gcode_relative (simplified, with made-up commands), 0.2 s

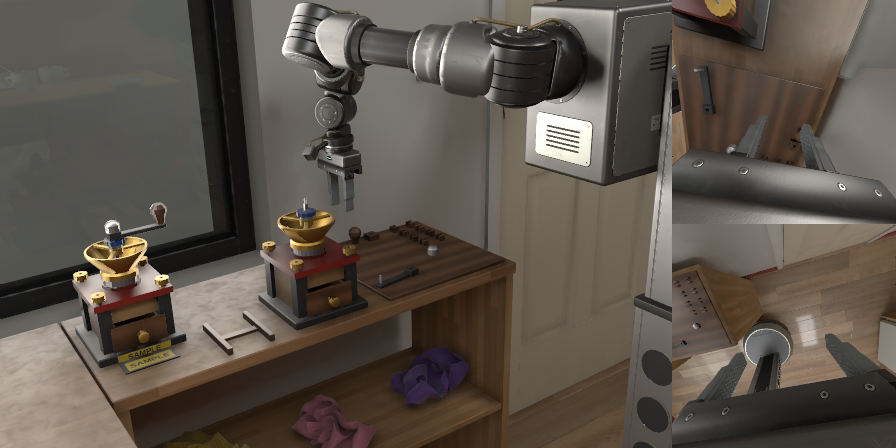R 455 -282 368, 0 0 -100, 0 -100 0, 110. L 580 280 141, -1 -1 -100, 100 2 -1, 47. Base. Camera -781 1090 674, 81 -47 -35, -52 -85 -5

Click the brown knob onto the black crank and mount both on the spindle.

T2 G91 G1 X25.9 Y-29.9 Z-24.0 A0.0 B-0.1 C0.5 S46.8
